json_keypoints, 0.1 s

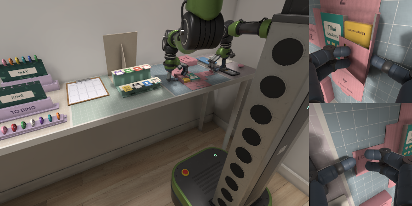R 335 -175 823, 3 43 -90, 8 90 43, 14, tips 0 -16 130, 12 15 131, -12 15 131. L 376 45 813, -5 -54 -84, 8 84 -54, 30, tips 0 24 128, 12 -23 130, -12 -23 130. Base. Camera -303 576 1199, 74 -39 -55, -48 -88 -3
{"right": {"points": [331.7, -226.5, 931.5, 334.0, -190.0, 816.0, 336.6, -159.6, 830.6], "thumb": [0.0, -16.2, 129.6], "index": [11.5, 14.7, 130.6], "middle": [-11.5, 14.6, 130.6]}, "left": {"points": [382.1, 109.4, 913.3, 378.0, 65.3, 799.1, 374.0, 23.8, 826.0], "thumb": [0.0, 23.5, 128.1], "index": [11.5, -23.2, 129.6], "middle": [-11.5, -23.3, 129.7]}, "base": [0.0, 0.0, 0.000]}

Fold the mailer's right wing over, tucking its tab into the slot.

{"right": {"points": [330.8, -228.3, 930.3, 334.3, -192.5, 814.6, 337.0, -162.4, 828.8], "thumb": [0.0, -15.9, 129.5], "index": [11.5, 15.0, 130.7], "middle": [-11.5, 14.9, 130.7]}, "left": {"points": [382.2, 109.1, 912.0, 378.0, 63.6, 798.6, 374.3, 24.6, 824.0], "thumb": [0.0, 22.9, 127.6], "index": [11.5, -21.5, 129.3], "middle": [-11.5, -21.6, 129.4]}, "base": [0.0, 0.1, 0.000]}
